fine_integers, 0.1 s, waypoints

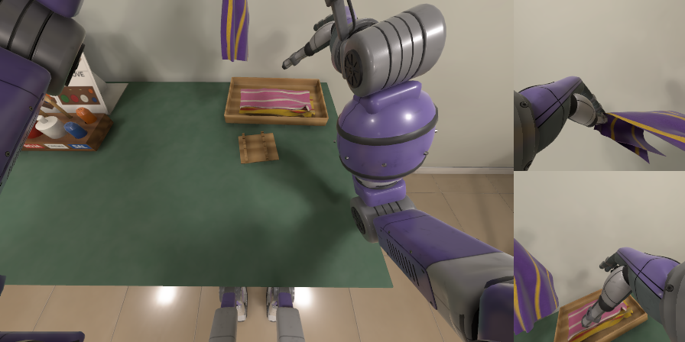R 569 -101 271, 62 52 -59, 74 -63 23, 96, tips 15 -12 123, 21 104 125, 4 107 126, -12 107 122. L 676 51 456, 69 40 -60, -69 60 -39, 0, tips 17 -40 125, 18 -53 126, 5 -48 126, -13 -47 122. Base. Head 0 60. Camera 161 0 451, 50 0 -87, 0 -100 0
56904,-10091,27079,-23363,-12389,-13223,9600,1479,-1209,12292,2110,10416,12476,406,10665,12566,-1245,10662,12204,67642,5095,45612,-11016,19206,69,0,1672,-3955,12539,1843,-5303,12598,487,-4818,12616,-1251,-4661,12170,0,0,0,-5,10480

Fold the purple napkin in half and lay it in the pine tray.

56411,-9675,27411,-23177,-11813,-13615,9600,1480,-1238,12338,2112,10613,12444,411,10684,12563,-1238,10639,12202,68008,4896,46268,-10639,19082,321,33,1898,-7182,10985,1972,-3366,11726,495,-3780,11998,-1250,-4734,12169,-3,9,0,76,10443
